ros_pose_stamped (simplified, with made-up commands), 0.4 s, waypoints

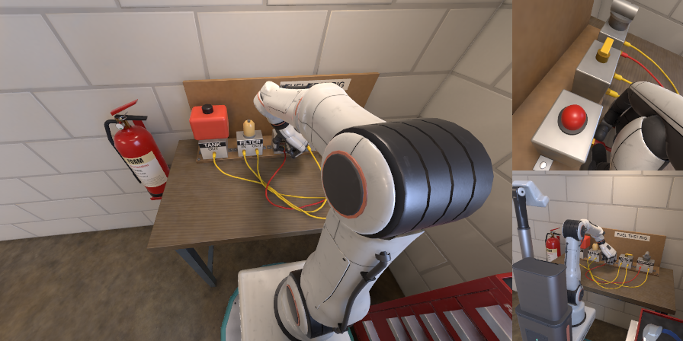R 581 -55 904, 24 18 -95, -8 -98 -21, 0, tips 21 54 154, 26 79 157, 9 64 89, -15 61 79, -31 60 72. Base. Camera 18 145 1408, 68 -9 -73, -14 -99 0
pose: {position: {x: 0.5814, y: -0.0547, z: 0.9040}, orientation: {x: -0.987, y: 0.053, z: -0.119, w: 0.098}}
gripper: {position: 0.0000}
thumb: {thumb_x: 0.0207, thumb_y: 0.0535, thumb_z: 0.1539}
index: {index_x: 0.0259, index_y: 0.0789, index_z: 0.1572}
middle: {middle_x: 0.0092, middle_y: 0.0642, middle_z: 0.0887}
ring: {ring_x: -0.0146, ring_y: 0.0608, ring_z: 0.0793}
little: {little_x: -0.0314, little_y: 0.0599, little_z: 0.0719}
base: {forward: 0.0000, left: 0.0000, turn_left: 0.000}

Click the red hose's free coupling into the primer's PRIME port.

pose: {position: {x: 0.5794, y: -0.0544, z: 0.9040}, orientation: {x: -0.987, y: 0.045, z: -0.118, w: 0.098}}
thumb: {thumb_x: 0.0293, thumb_y: 0.0798, thumb_z: 0.1383}
index: {index_x: 0.0325, index_y: 0.0525, index_z: 0.1386}
middle: {middle_x: 0.0092, middle_y: 0.0636, middle_z: 0.0895}
ring: {ring_x: -0.0149, ring_y: 0.0609, ring_z: 0.0792}
little: {little_x: -0.0301, little_y: 0.0586, little_z: 0.0731}
base: {forward: 0.0004, left: 0.0001, turn_left: 0.000}
